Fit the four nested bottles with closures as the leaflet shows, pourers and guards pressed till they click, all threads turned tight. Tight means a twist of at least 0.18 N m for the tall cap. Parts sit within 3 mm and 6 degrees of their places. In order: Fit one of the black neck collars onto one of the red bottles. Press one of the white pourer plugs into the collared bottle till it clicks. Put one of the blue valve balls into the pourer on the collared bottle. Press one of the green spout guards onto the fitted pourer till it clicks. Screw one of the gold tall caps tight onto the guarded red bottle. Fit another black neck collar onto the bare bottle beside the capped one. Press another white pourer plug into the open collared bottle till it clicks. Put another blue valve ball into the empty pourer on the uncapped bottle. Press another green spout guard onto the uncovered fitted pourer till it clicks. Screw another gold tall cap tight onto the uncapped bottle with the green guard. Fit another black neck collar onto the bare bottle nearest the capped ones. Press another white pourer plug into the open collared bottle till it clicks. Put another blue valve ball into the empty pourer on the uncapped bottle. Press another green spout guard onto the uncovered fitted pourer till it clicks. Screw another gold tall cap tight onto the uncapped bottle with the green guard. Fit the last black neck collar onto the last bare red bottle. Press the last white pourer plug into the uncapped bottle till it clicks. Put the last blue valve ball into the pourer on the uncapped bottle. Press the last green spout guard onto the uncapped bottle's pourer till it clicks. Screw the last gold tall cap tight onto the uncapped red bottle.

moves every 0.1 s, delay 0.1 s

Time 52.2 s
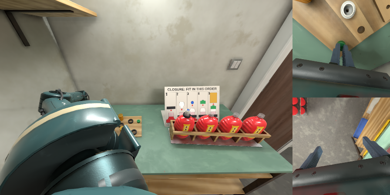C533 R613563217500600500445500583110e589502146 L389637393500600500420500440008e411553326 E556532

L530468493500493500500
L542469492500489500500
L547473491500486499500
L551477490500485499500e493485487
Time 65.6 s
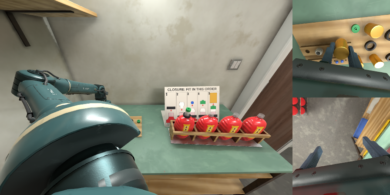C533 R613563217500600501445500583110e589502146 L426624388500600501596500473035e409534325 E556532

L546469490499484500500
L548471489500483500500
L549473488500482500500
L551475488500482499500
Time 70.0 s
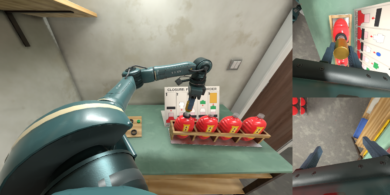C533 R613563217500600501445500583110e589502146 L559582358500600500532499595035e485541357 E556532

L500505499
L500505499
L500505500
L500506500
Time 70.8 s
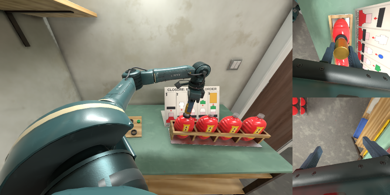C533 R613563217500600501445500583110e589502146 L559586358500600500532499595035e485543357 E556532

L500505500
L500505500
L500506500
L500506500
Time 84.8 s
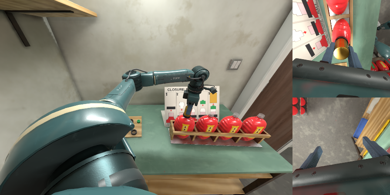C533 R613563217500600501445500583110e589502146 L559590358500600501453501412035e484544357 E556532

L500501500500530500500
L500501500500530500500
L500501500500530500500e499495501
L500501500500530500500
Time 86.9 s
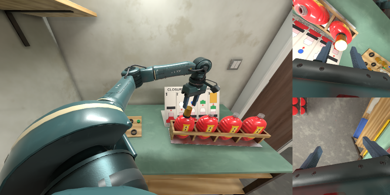C533 R613563217500600501445500583110e589502146 L557580358501600500407501462052e483540357 E556532

L446505511
L446514511
L447518511
L448522510
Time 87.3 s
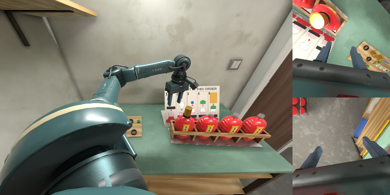C533 R613563217500600501445500583110e589502146 L533581363501600501407501462052e457542356 E556532

L448524510
L449525510
L450526510
L451527510
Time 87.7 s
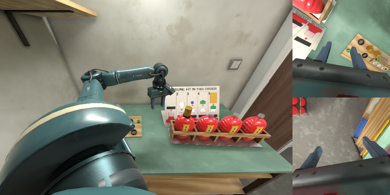C533 R613563217500600501445500583110e589502146 L514590367501600501407501462052e441543351 E556532

L451528510
L451529510
L451530510e469497476
L452529510e473498477
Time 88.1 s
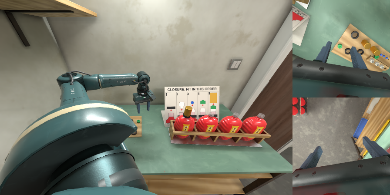C533 R613563217500600501445500583110e589502146 L490604372500600500407501462052e421541339 E556532

L453529510e478498479
L453530510
L453531509
L455530509
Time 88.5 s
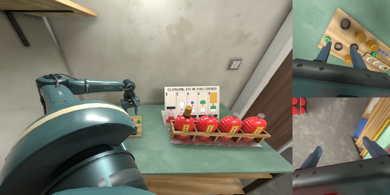C533 R613563217500600501445500583110e589502146 L473615375501600500407501462052e415540332 E556532

L459527508
L468523506
L477517504
L488510503
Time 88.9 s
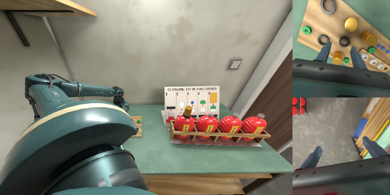C533 R613563217500600501445500583110e589502146 L455628379500600500407500462052e411539328 E556532

L495504501
hold
hold
L501512500
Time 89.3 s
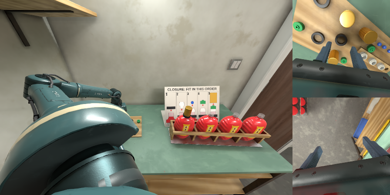C533 R613563217500600501445500583110e589502146 L453629379500600500407500462052e411539328 E556532

L501524500e507505509
L500528500e508508511
L500523500
L500516500
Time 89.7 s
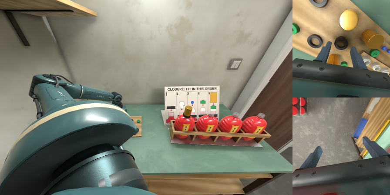C533 R613563217500600501445500583110e589502146 L453638379500600500407500462052e414541331 E556532

L500511500
L500507500
L500505500
L500503500
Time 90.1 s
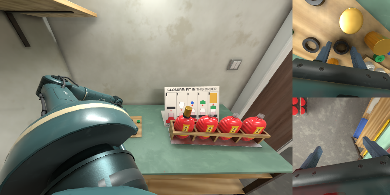C533 R613564217500600501445500583110e589502146 L453643379500600500407500462052e416542333 E556532

L500502500
L500501500
hold
L500500500500500500485
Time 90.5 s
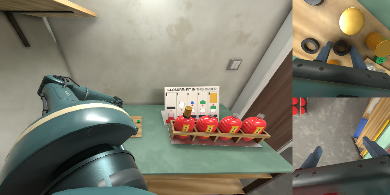C533 R613564217500600501445500583110e589502146 L453644380500600500407500462052e416542334 E556532

hold
hold
hold
hold
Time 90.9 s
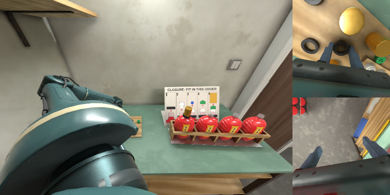C533 R613564217500600501445500583110e589502146 L453644380500600500407500462041e416542334 E556532

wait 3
L500485500
L500470500
L500462500
L502463499
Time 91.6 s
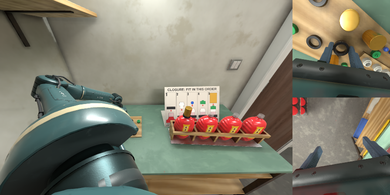C533 R613564217500600501445500583110e589502146 L453634380500600501407501462041e412540329 E556532

L513463498e494499492
L526463496e498500497
L535463495e503502504
L539463494e508503510
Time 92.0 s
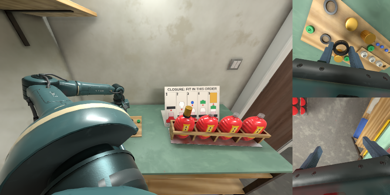C533 R613563217500600500445500583110e589502146 L460619378500600501407501462041e411538327 E556532

L542464494
L543467493
L545469492
L546471492
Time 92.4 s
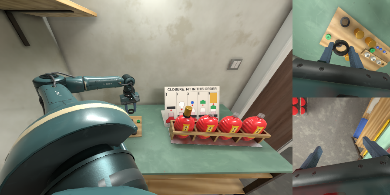C533 R613563217500600500445500583110e589502146 L480603375500600501407500462041e417540334 E556532

L547473492
L548474493
L549476493
L550478492
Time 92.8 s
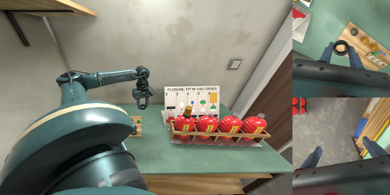C533 R613563217500600500445500583110e589502146 L500592372500600500407500462041e430542345 E556532

L550480492
L551481492
Re500500499 L552482492e547496518
L553484491
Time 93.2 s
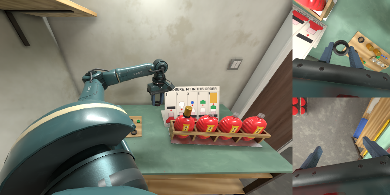C533 R613563217500600501445500583110e589502146 L522583368500600500407500462041e449543354 E556532

L553486491
L553490491
L553492492
L554493492
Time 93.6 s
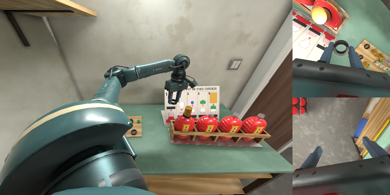C533 R613563217500600500445500583110e589502146 L544579364500600500407500462041e471541358 E556532

L554495492
L554498491
L555502491
L555506492
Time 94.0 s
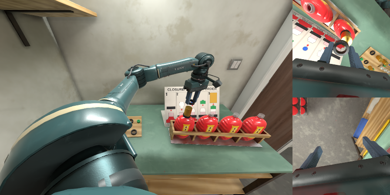C533 R613563217500600500445500583110e589502146 L567577361500600500407500462041e494539354 E556532

L554509492
L551512492
L543513493
L533513495
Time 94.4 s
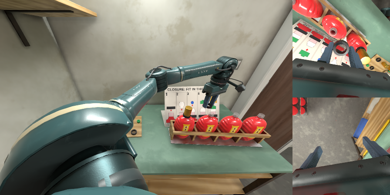C533 R613563217500600500445500583110e589502146 L588582357500600500407500462041e515539344 E556532

L518512498
L506511500
hold
L500502501
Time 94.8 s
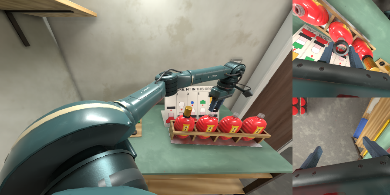C533 R613563217500600500445500583110e589502146 L593586357500600500407500462041e520541341 E556532

hold
L500500500
hold
L500502500
L500504499
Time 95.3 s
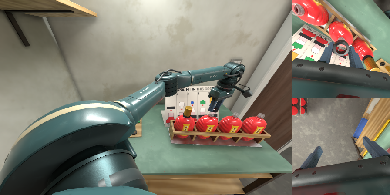C533 R613563217500600501445500583110e589502146 L593586357500600500407500462041e520541341 E556532

L500506499
L500506500
L500506500
L500506500
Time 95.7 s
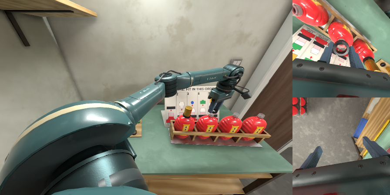C533 R613563217500600501445500583110e589502146 L593588357500600500407500462041e520542341 E556532

L500506500
L500505500
L500505500
L500505500
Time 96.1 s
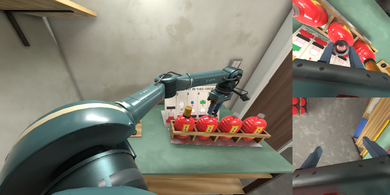C533 R613563217500600501445500583110e589502146 L593591356500600500407500462041e520543341 E556532

L500506500
L500506500
L500506500
L500505500
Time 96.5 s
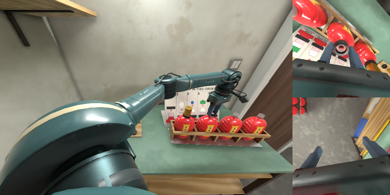C533 R613563217500600501445500583110e589502146 L593593356500600500407500462041e519544342 E556532

L500505500
L500505500
L500506500
L500506500
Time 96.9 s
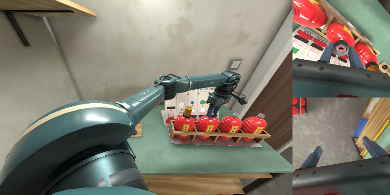C533 R613563217500600501445500583110e589502146 L593595356500600500407500462041e519545342 E556532

L500505500
L500505500
hold
hold
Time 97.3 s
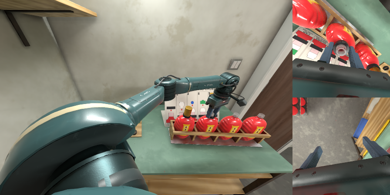C533 R613563217500600501445500583110e589502146 L593597356500600500407500462041e519546342 E556532

hold
L500500500500500500511
hold
hold
hold
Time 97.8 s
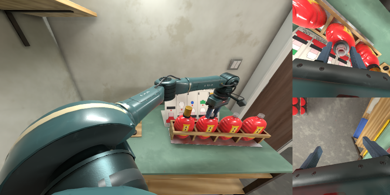C533 R613563217500600501445500583110e589502146 L593597357500600500407500462052e519546342 E556532

L500497500
L500482500
L498467500500500500473
L485461501
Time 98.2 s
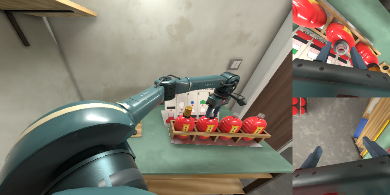C533 R613563217500600500445500583110e589502146 L593593356500600500407500462052e519543342 E556532

L469466503
L455473506
L449480507
L445487506
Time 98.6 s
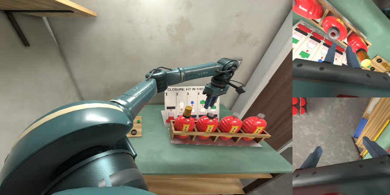C533 R613563217500600501445500583110e589502146 L579579358501600501407501462025e503539351 E556532

L444494506
L443500506
L443503506
L443507506
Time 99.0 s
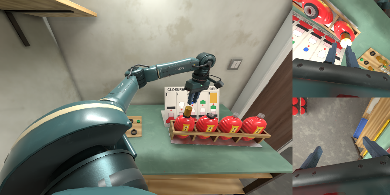C533 R613563217500600501445500583110e589502146 L556577361501600501407501462025e480541357 E556532

L444509506
L444511506
L445512507
L445513506
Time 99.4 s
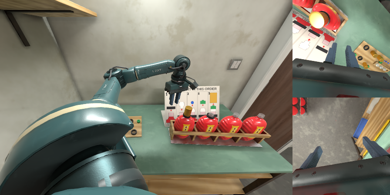C533 R613563217500600501445500583110e589502146 L532581363501600501407501462025e456543356 E556532

L446514506
L446516506
L446516506
L446517506
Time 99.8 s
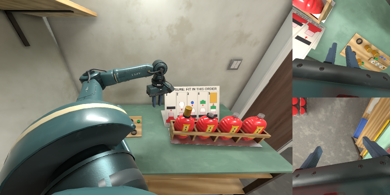C533 R613563217500600501445500583110e589502146 L509587366501600501407501462025e434543348 E556532

L447517506
L447518506e460496469
L447518506e463497467
L447519506e468497467
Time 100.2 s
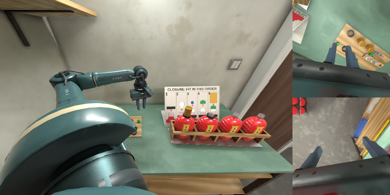C533 R613563217500600501445500583110e589502146 L487595368500600501407501462025e417540334 E556532

L448519506e474496469
L448520506e476497469
L448520506
L448520506
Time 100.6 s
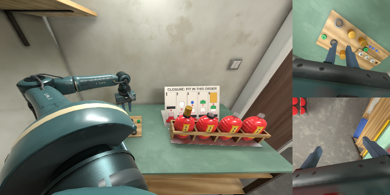C533 R613563217500600501445500583110e589502146 L467602371500600500407500462025e408540324 E556532

L448521506
L448521506
L448521506e491501481
L448521506e493505485
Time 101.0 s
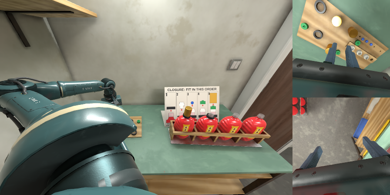C533 R613564217500600501445500583110e589502146 L445612373500600500407500462025e402538314 E556532

L449521506e495505489
L449521506e496504491
L449522505e497509494
L453521505
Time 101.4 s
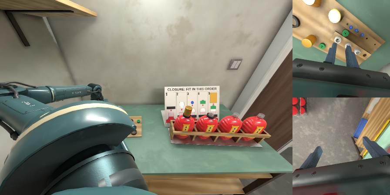C533 R613563217500600501445500583110e589502146 L421621376500600500407500462025e400541308 E556532

L458519505
L467514504
L477510503
L488505502
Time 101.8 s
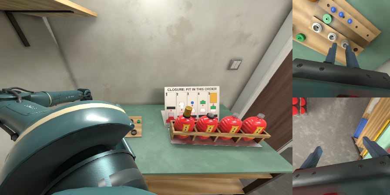C533 R613563217500600501445500583110e589502146 L405629377500600500407501462025e400544309 E556532

L496502501
hold
L500500500
L500501500
L500506500
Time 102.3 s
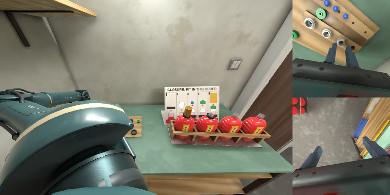C533 R613563217500600501445500583110e589502146 L403630378500600500407500462025e400544309 E556532

L500512500
L500515500
L500513500
L500509500
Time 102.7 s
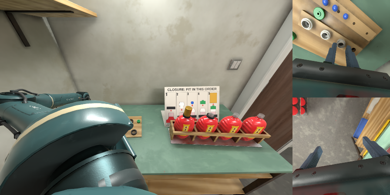C533 R613563217500600501445500583110e589502146 L403635378500600500407500462025e401546311 E556532

L500506500
L500504500
L500503500
hold
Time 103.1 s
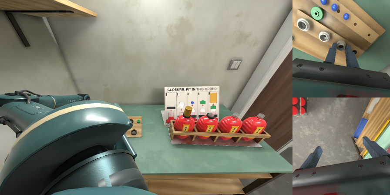C533 R613563217500600501445500583110e589502146 L403637378500600501407500462025e401547311 E556532

hold
L500500500500500500488
hold
hold
